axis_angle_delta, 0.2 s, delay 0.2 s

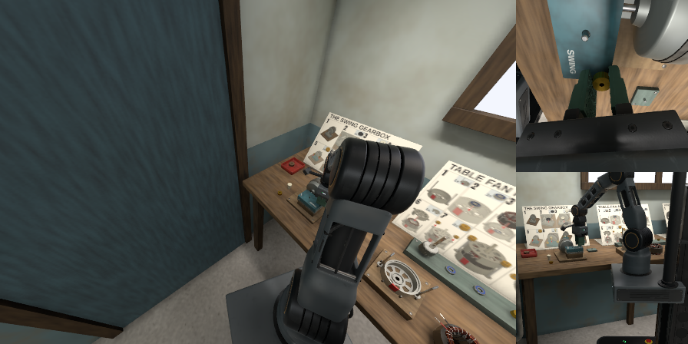R 358 -245 90, 0 0 -100, 57 -82 0, 19. Base. Camera 19 142 650, 70 -22 -67, -30 -95 0

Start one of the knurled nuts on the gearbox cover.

position: 0.2 0.0 -0.2; rotation: 0.00 -0.01 -1.00 52.6; gripper: 0.0
base: 0.0 0.0 0.0
